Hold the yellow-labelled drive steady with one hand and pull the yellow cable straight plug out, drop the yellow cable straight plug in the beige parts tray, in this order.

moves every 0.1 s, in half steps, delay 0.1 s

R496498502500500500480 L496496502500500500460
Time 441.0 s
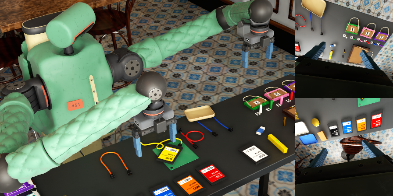C533 R496717512500600500586500551110e383715493 L597717635500600500586500551110e579715749

R497504508502504499500e503496501 L485502495500504500460
R496512521506510500500e496484502 L467510484500510500460e492462501
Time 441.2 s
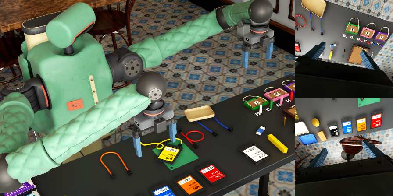C533 R496717512500600500586500550107e383715493 L597717635500600500586500550100e579715749

R495522535511516500500e488472503 L442522470500518500460e482428503
R496532547513522501500e482466503 L423528461500524500462e469392504
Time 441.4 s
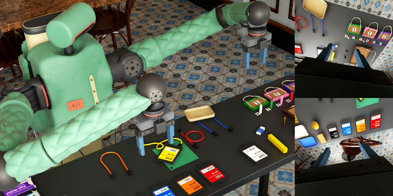C533 R496719515500600503589499546090e382714493 L593720633500600500589500546059e579713749

R497538554515526500500e483462505 L414534456499526498500e472396495
R497538555517528499500e481460506 L414534456497526499500e485424476
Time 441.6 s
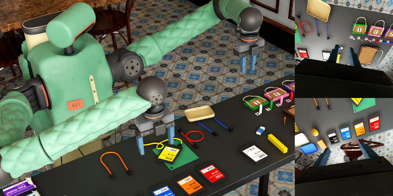C533 R496724522500600509593497536090e377707494 L582724627501600501593499536032e574697750

R499540555517528499500e486476504 L413538454498528501500e498444464
R503542558517528499500e497506499 L414540452499528503500e502446458
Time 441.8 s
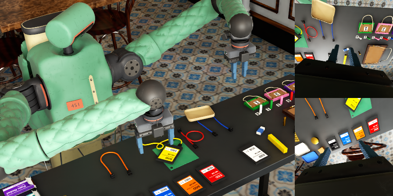C533 R496727526501599514596495529090e376705494 L576727623501600500596499529032e574694749

R502542556517526499500e504528494 L412540450499528503500e502444449
R498540553517526499500e503536492 L414538451498528501500
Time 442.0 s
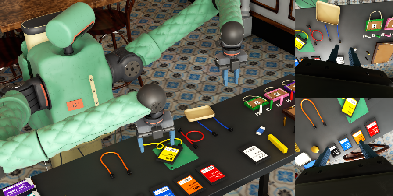C533 R497733533503598520598494516090e374706494 L565733617500600500599500517032e573686743

R497540555517528499500e503538492 L411538453498530501500
R499540555517526499500e501536493 L413538454498528501500
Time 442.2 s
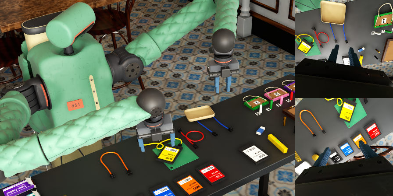C533 R496738539505596526600493506090e374709493 L556737612500600500600500506032e573680737

R502542556518526501500e507554491 L413540452498528501500
R504540550517526499500e507560491 L417540453498528501500
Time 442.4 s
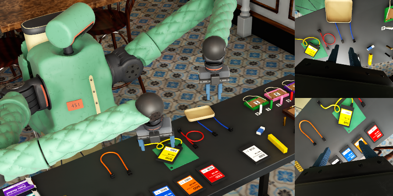C533 R497742544507595531600493496090e373713492 L548742607501600500600499496032e573674730

R504544550517528499500e503554492 L416544451498528501500
R504542550517526499500e502542495 L416546451500528500500
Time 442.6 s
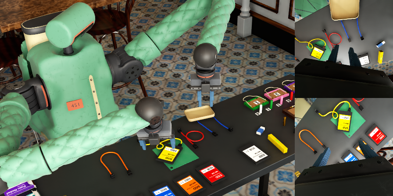C533 R497748549511593536599494485090e373718491 L539747602501600500599499486032e572668721

R504542550517526499500 L417546453500528500500
R506544550517526499500 L417550453499528503500
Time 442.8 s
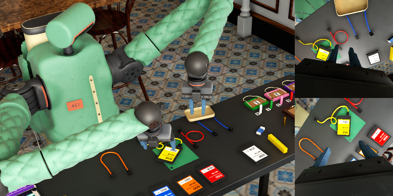C533 R498752555515590540597495476090e373722491 L531752597501600501597499476032e571662711

R505540543515524500500 L429548456499526503500e510492396
R507536538513522501500 L441544462498524501500e513504403
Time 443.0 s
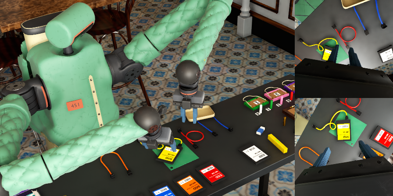C533 R499757559518588544594497467090e373725490 L523757592500600501594500467032e572660700

R505530528511518500500 L455538471498518501500
R504520520508512499500 L467530479498514501500
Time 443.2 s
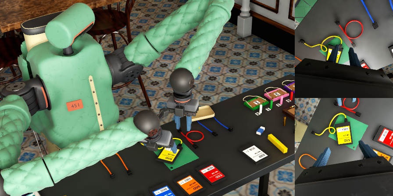C533 R500761563521586546592499460090e373728490 L519762589500600501592500460032e572659693

R501512513506508500500 L481520486498508501500
R499506509 L490512491498506501500
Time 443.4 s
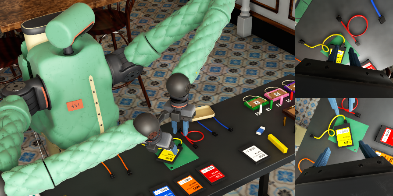C533 R500762564522585547590500457090e373729490 L517765587500600500590500457032e572659689

R499502503502502499500 L494504496
R498500501 L497500499
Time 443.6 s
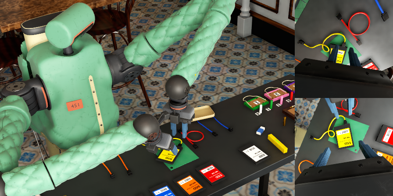C533 R501763564523585548590500457090e373730490 L516766586500600500590500456032e572659688

hold
hold
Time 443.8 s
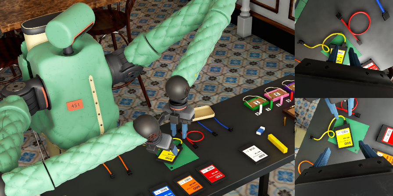C533 R501763564523585548590500456090e372730490 L516766586500600500590500456032e572659688

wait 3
R496494502 L494494502
hold
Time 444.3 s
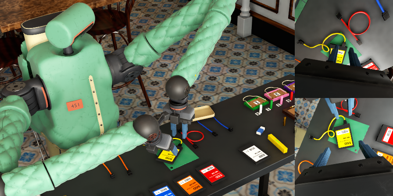C533 R500763564523585548590500456090e372730490 L516765586500600500590500456032e572659688

hold
hold
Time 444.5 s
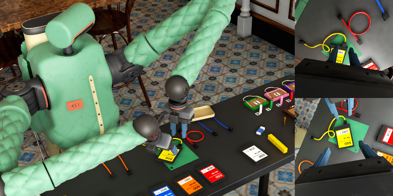C533 R500763564523585548590500456090e372730490 L516765587500600500590500456032e572659688

R502518510 L497512499
R508538518 L498526496
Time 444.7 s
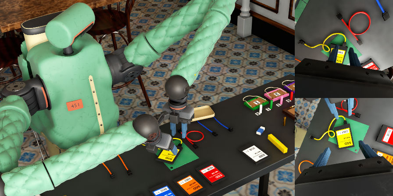C533 R501764565523585548590500456090e373731490 L516766586500600500590500456032e572659687

R508548518 L498532496
R505544511e513524501 L497532499
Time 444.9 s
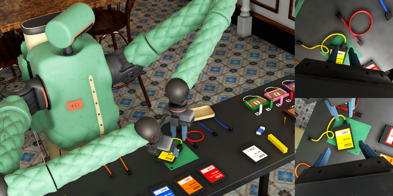C533 R502768567523585548590500456090e374732490 L516769586500600500590500456032e573660686

R500532506 L496528502e507512471
R497520503 L496522502e508516477
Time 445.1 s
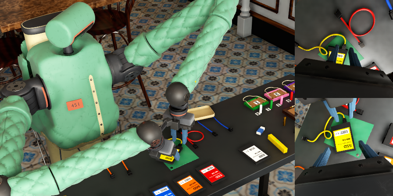C533 R502773567523585548590500456090e375735490 L516773586500600500590500456032e573660683

R496514502 L496518502500498500500
R498502501497500499460 L498510501
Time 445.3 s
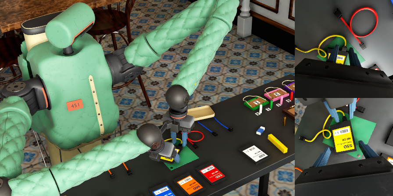C533 R502775567523585548590500456090e375736490 L516775586500600500590500457032e574661682

R496500502497500499460 L498506501
R496498502500500500460 L498502501
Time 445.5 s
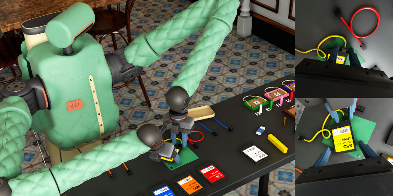C533 R502776568523585547590500456082e375736490 L516777586500600500590500457032e574661681

R498498501500500500460
R498498501500500500490
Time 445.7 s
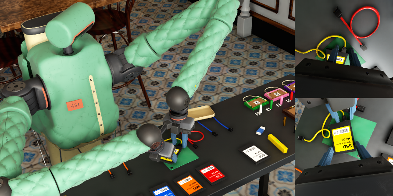C533 R502775568523585547590500456069e375736490 L516777586500600500590500457032e574662681

R498498501500500500490 L498498501
R498498501500500500490 L498498501500500500468
hold
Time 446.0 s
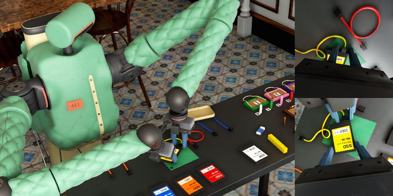C533 R502776568523585547590500456069e375736490 L516777586500600500590500457032e574662681

hold
hold
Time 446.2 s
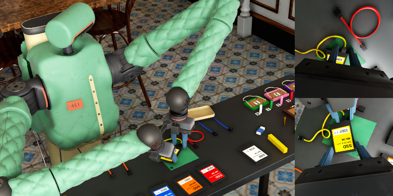C533 R502776568523585547590500457069e375736490 L516777586500600500590500457014e574662681

hold
hold
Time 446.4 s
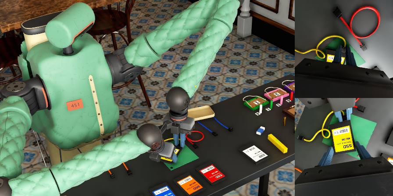C533 R502776568523585547590500457069e375736490 L516777586500600500590500457013e574662681

hold
hold
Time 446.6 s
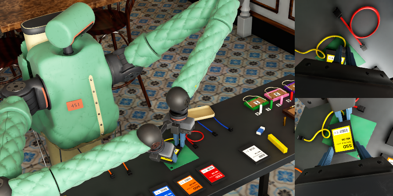C533 R502776568523585547590500457069e375736490 L516777586500600500590500457013e574662681

L497498503
L499498507
L500498511
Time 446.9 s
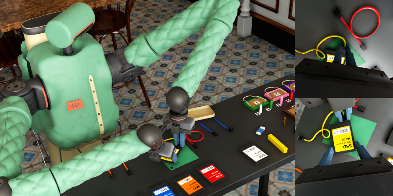C533 R502776568523585547590500457069e375736490 L516777586500600500590500457013e574662681

L503498512
R497498497500502500500 L504498514
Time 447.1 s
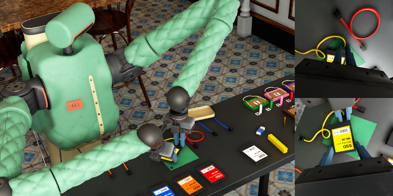C533 R502776568523585548590499457069e375736490 L517777587499600499590500457013e575662683

L504498516
L505498517
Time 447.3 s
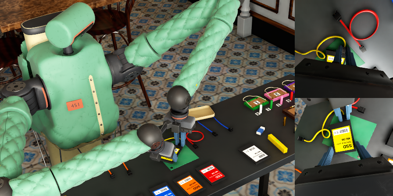C533 R502776568523585548590499457069e375736490 L517777588499600499590500457013e575663684

L504498514
L503496512
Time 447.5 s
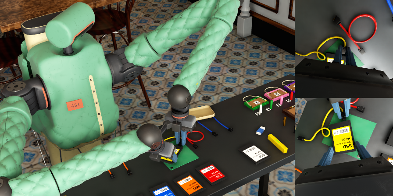C533 R502776568523585547590499456069e375736490 L518777590500600500590500457013e575663686

L503492512
L502484510
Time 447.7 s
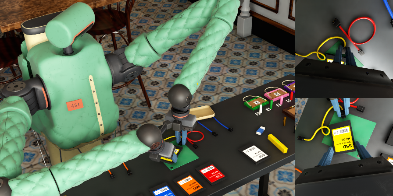C533 R502776567523585547590499456069e375736490 L519777591500600500590500457013e576664688

L501478508
L500472506
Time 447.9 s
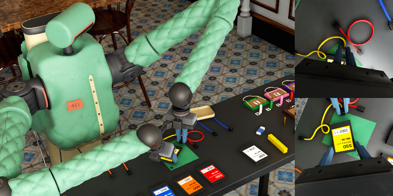C533 R502776567523585547590499456069e375736490 L519775592500600500590500457013e575664690

L500470506
L499474503
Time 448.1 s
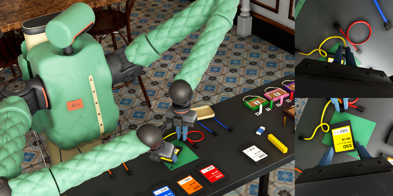C533 R502776567523585547590499456069e375736490 L519772592500600500590500457013e575663692

L499484503
L498492501
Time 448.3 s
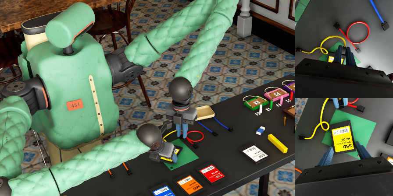C533 R502776567523585547590499456069e375736490 L519770592500600500590500457013e575663693

hold
hold
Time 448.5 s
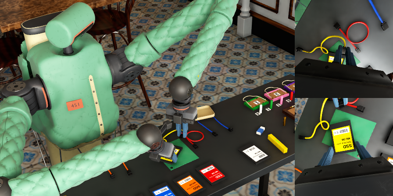C533 R502776567523585547590499456069e375736490 L519770592500600500590500457013e575663693

hold
R498496501500500500521 L501476513500494500500
L506452526501486502500
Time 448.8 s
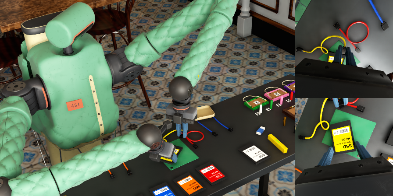C533 R502776567523585547590500456069e375736490 L519770592500600500590500457013e575663695

L514430538501480502500
L521420550503474501500e496518584
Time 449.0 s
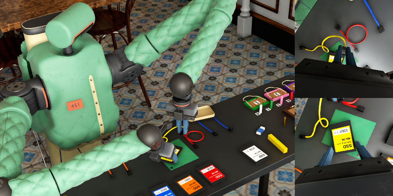C533 R502775567523585547590500456081e375736490 L520766595499600500592501461013e574663699

R496488502 L527418558503472501500e499532596
R496476500 L534424564503470501500
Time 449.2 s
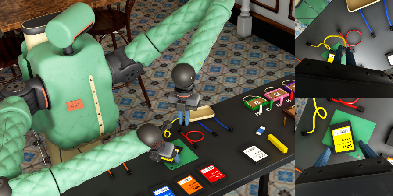C533 R502775568523585547590500456090e375736490 L523755601498600500596502472013e574667715

R497460497e503482501 L540432570503470501500
R496448495e503476501 L545442576503470501500
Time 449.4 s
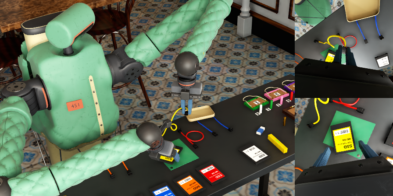C533 R502773568523585547590500456090e375735490 L526750606498600500598502480013e573670721

R494436492e498468501 L547458580503472503500
R492430486 L549474581503472503500
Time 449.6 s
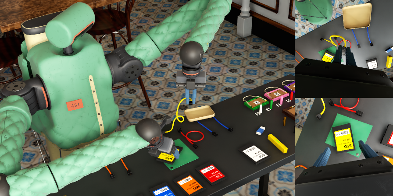C533 R502767567523585547590500456090e374730490 L532743616496600500600504493013e575684738

R490434481 L544498568503476501500
R488448481 L533520553504480500500
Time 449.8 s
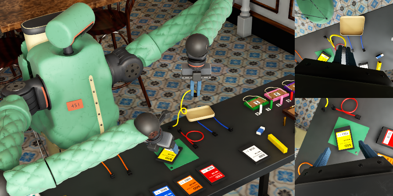C533 R501761566524585547590499456090e373728490 L536741622495600500600505501013e576692743

R487456479 L528530545504482500500
R486460478 L522538536504482500500
